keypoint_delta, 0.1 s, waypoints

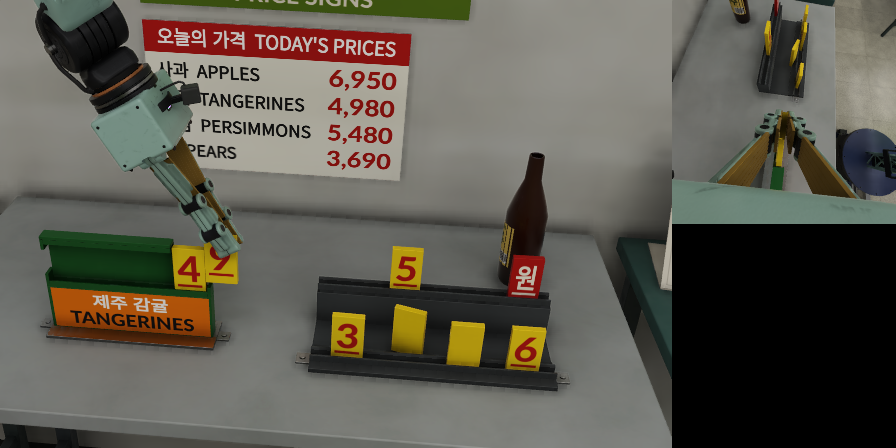R -140 596 988, 50 86 -4, -8 0 -100, 9. Camera 774, 2 50 87, 100 -3 0

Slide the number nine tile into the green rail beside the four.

R477500502499500491501500509
